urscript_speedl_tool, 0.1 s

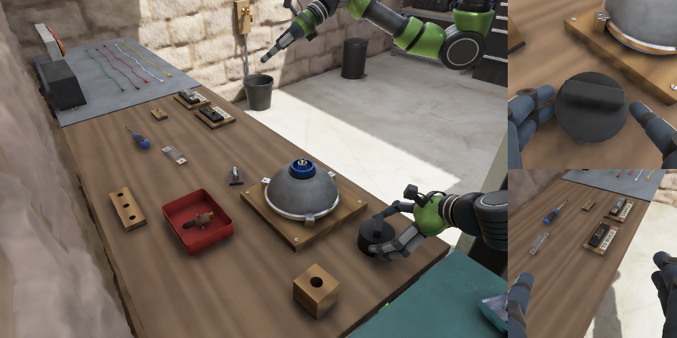R 41 305 1002, -70 65 30, 39 0 92, 126, tips 0 -75 146, 12 74 147, -12 74 147. L 233 552 491, -71 67 21, 28 0 96, 82, tips 0 50 146, 12 -49 147, -12 -49 147. Camera 589, -4 59 80, 100 7 0

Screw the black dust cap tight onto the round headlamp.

speedl(in_tool([0.000, 0.000, 0.000, 0.00, 0.00, 0.00]), a=5) # right
rq_move(0) # right
set_thumb([0.000, 0.000, 0.000]) # right
set_index([0.000, 0.000, 0.000]) # right
set_middle([0.000, 0.000, 0.000]) # right
speedl(in_tool([0.000, 0.000, 0.000, 0.00, 0.00, 0.00]), a=5) # left
rq_move(88) # left
set_thumb([0.000, 0.000, 0.000]) # left
set_index([0.000, 0.000, 0.000]) # left
set_middle([0.000, 0.000, 0.000]) # left
